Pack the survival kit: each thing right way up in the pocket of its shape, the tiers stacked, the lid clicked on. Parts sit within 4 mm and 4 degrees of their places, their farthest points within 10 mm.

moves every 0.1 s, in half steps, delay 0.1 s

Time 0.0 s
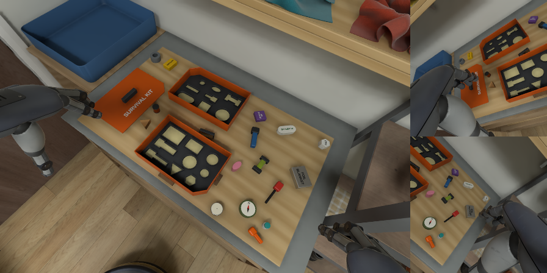C563 R547586239500600500537500593096t515488623i521606624m504606625r487607622l472604602e552531137 L447580285500600500463500407096t515512623i521394624m504394625r487393622l472396602e361556269

hold
R501500498
R510502493500502500500
R525508483500506500500
R539514471501510498500
R548524461503512500500
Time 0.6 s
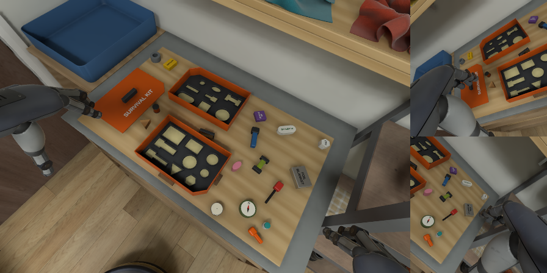C563 R550587236500600500539500592096t515488623i521606624m504606625r487607622l472604602e554535133 L447580285500600500463500407096t515512623i521394624m504394625r487393622l472396602e361556269

R552534456502512501500e514552453
R550544455500512503500e514560458
R544556458499510504500
R529570467498508506500e519588471
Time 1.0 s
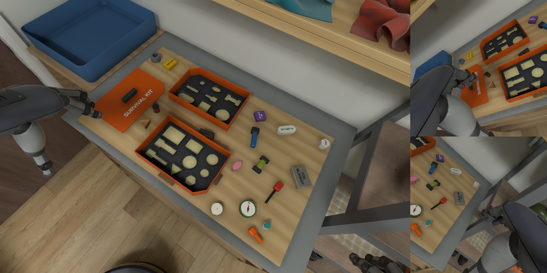C563 R561595227498600502548499588096t515488623i521606624m504606625r487607622l472604602e558550123 L447580285500600500463500407096t515512623i521394624m504394625r487393622l472396602e361556269

R513578479498504506500e518594486
R494582495498498506500e517600500
R473580513496492505500e514604515
R455574527498488503500e515600533
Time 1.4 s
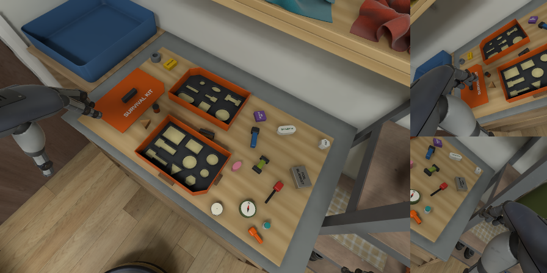C563 R562613224493600501548503587096t515488623i521606624m504606625r487607622l472604602e561572123 L447580285500600500463500407096t515512623i521394624m504394625r487393622l472396602e361556269

R442564539499484502500e510592547
R430548551500480497500e509578559
R426538553501478496500e505564568
R428526551502478494500e503548564
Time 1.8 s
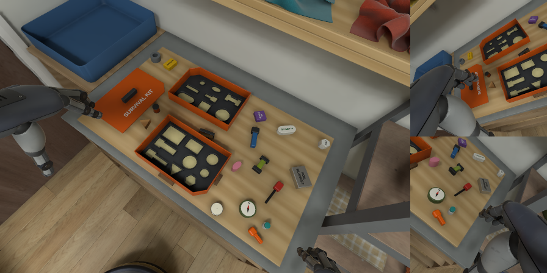C563 R549626233493600499536504593096t515488623i521606624m504606625r487607622l472604602e563589135 L447580285500600500463500407096t515512623i521394624m504394625r487393622l472396602e361556269

R435516544502480494500e499536562
R446508537502484494500e498526553
R457506528502488494500e498514543
R470502517501492496500
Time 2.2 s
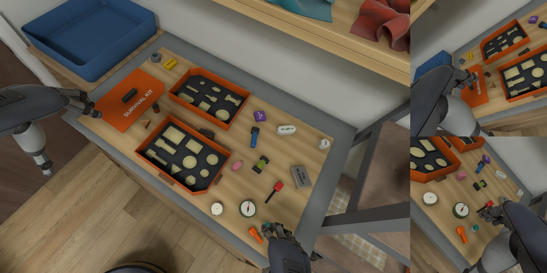C563 R536629243498600499523501597096t515488623i521606624m504606625r487607622l472604602e563595147 L447580285500600500463500407096t515512623i521394624m504394625r487393622l472396602e361556269

R485500507501496498500
R496500502
hold
hold
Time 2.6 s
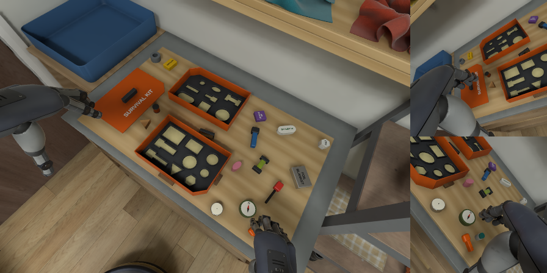C563 R533629244500600500520500598096t515488623i521606624m504606625r487607622l472604602e563596149 L447580285500600500463500407096t515512623i521394624m504394625r487393622l472396602e361556269

hold
L492518501500502500500
L484538505500504500500
L474562508500506500500
L467580511500508500500
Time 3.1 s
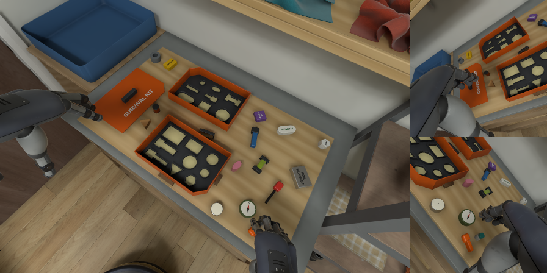C563 R533629244500600500520500598096t515488623i521606624m504606625r487607622l472604602e563596149 L445586286500600500461500408096t515512623i521394624m504394625r487393622l472396602e356561268

L463590513500510500500
L463594513500510500500e445548484
L463598513500510500500e443546480
L463596513500510500500e447542478
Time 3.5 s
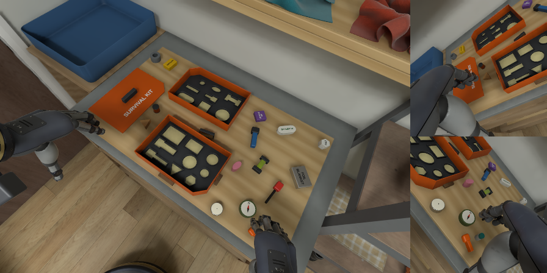C563 R533629244500600500520500598096t515488623i521606624m504606625r487607622l472604602e563596149 L437606288500600500455500411096t515512623i521394624m504394625r487393622l472396602e344572265

L463590513500508500500
L466582512500508500500
L474562508500506500500
L483540503501504498500
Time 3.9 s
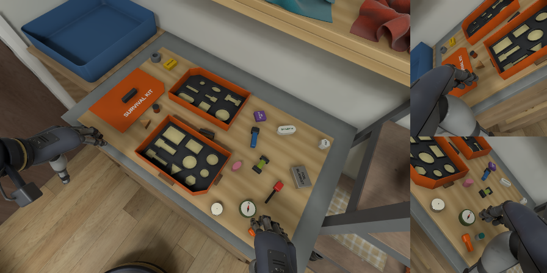C563 R533629244500600500520500598096t515488623i521606624m504606625r487607622l472604602e563597149 L429625291499600500449499414096t515512623i521394624m504394625r487393622l472396602e335580260

L493520500
L499506502500500500500
hold
L500498500
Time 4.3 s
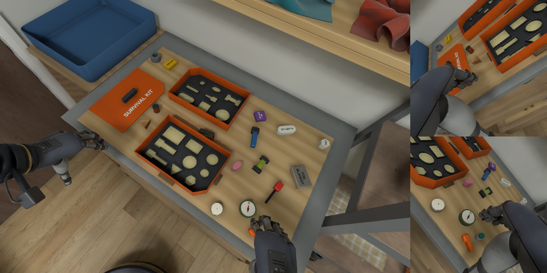C563 R533629244500600500520500598096t515488623i521606624m504606625r487607622l472604602e563597149 L428629291500600500448500415096t515512623i521394624m504394625r487393622l472396602e334581260

hold
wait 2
L500498500
hold
hold
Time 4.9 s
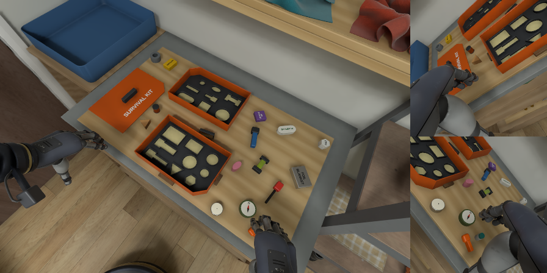C563 R533629244500600500520500598096t515488623i521606624m504606625r487607622l472604602e563597149 L428629291500600500448500415096t515512623i521394624m504394625r487393622l472396602e334581260

hold
B501500503
B502500514
B504500529
L497502500 B507500543
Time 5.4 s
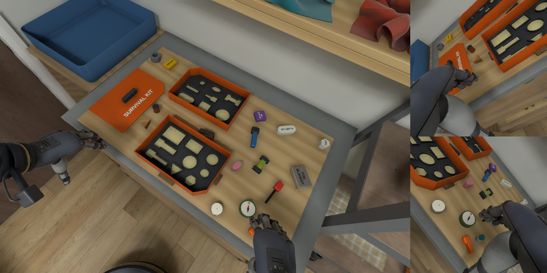C563 R531629248500600500518500598096t515488623i521606624m504606625r487607622l472604602e563597155 L425629292500600500450500413096t515512623i521394624m504394625r487393622l472396602e330581257

R495500504 L494502501 B509500554
B510501563
R499500502500498500500 B511501569
B511501570
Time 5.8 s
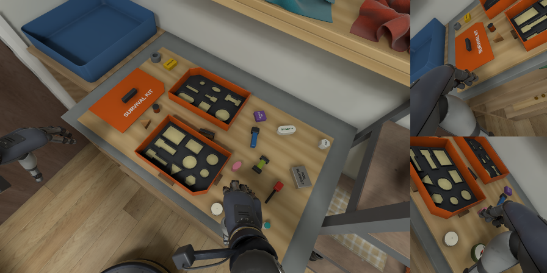C563 R513629269500600500500500600096t515488623i521606624m504606625r487607622l472604602e561597186 L401629294500600500466500406096t515512623i521394624m504394625r487393622l472396602e313581241

B511501569
B510501565
B509501557
B508500546
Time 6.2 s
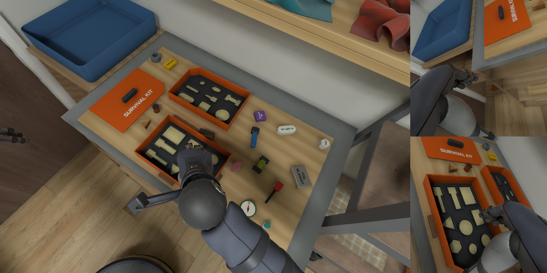C563 R488629290500600500479500598096t515488623i521606624m504606625r487607622l472604602e553597217 L373629290500600500486500401096t515512623i521394624m504394625r487393622l472396602e299581221

B506500533
L503498500 B503500519
R504500498 L503498500 B503500506
L504498501 B511500500
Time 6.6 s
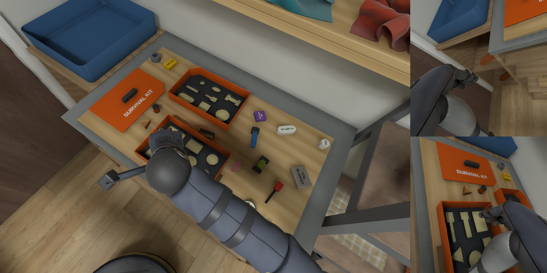C563 R477629297500600500470500595096t515488623i521606624m504606625r487607622l472604602e549597227 L362629287500600500495500400096t515512623i521394624m504394625r487393622l472396602e295581215

R503500500500502500500 B525500499
B539500499
R497506510498500499500 B550500499
B556500500
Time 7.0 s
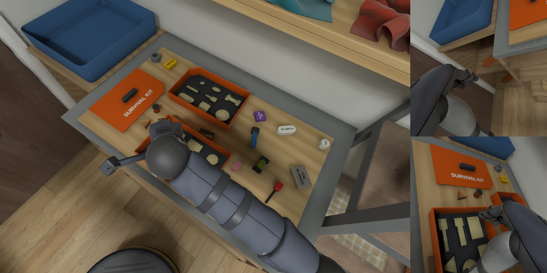C563 R476629309500600500471500596096t515488623i521606624m504606625r487607622l472604602e548597243 L361629300500600500495500400096t515512623i521394624m504394625r487393622l472396602e294581231

B558500500
L500498497 B555500500
B549500500
B539500500
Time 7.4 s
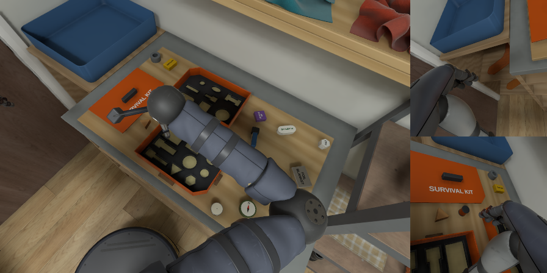C563 R473629334500600500471500596096t515488623i521606624m504606625r487607622l472604602e545597267 L358629325500600500495500400096t515512623i521394624m504394625r487393622l472396602e291581255

B526500500
hold
B502500495
B501500484
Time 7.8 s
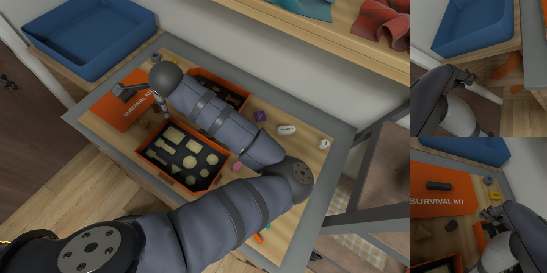C563 R472630344500600499471501596096t515488623i521606624m504606625r487607622l472604602e544597273 L357629335500600500495500400096t515512623i521394624m504394625r487393622l472396602e290581262

B503500471
R504504505 L502504507 B505500460
L505502504 B506500450
B507500440
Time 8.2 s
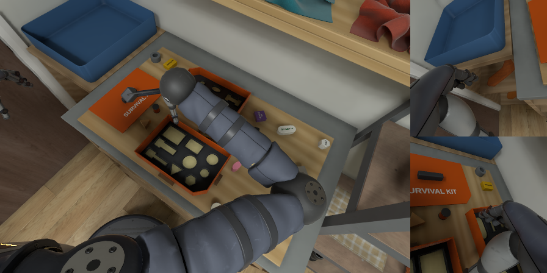C563 R485629339500600500480500598096t515488623i521606624m504606625r487607622l472604602e550597260 L369629342500600500485500401096t515512623i521394624m504394625r487393622l472396602e297581279

L502498497 B508500433
R501500498 B508500429
B509499426
R501500498 L502500501 B509499425
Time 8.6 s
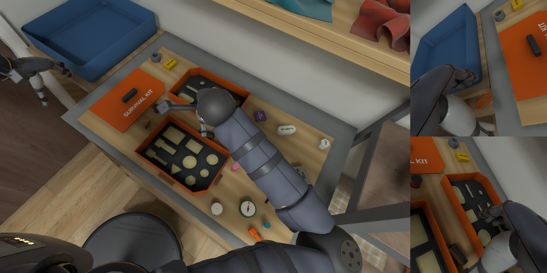C563 R510629326500600500501500600096t515488623i521606624m504606625r487607622l472604602e558596234 L398629353500600500465500406096t515512623i521394624m504394625r487393622l472396602e315581308

B509499426
B508499429
L498498499 B508500434
B507500442
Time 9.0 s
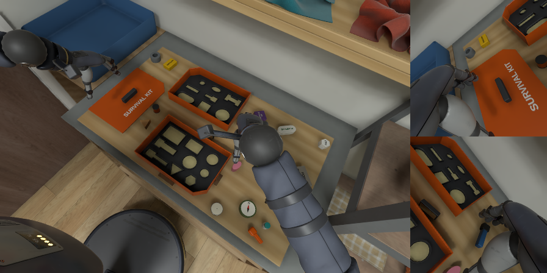C563 R533629307500600500524500597096t515488623i521606624m504606625r487607622l472604602e559596207 L430629358500600500445500417096t515512623i521394624m504394625r487393622l472396602e338581332

R499500502 L497500500 B506500451
B505500460
B503500472
R497498500 L497500500 B502500484
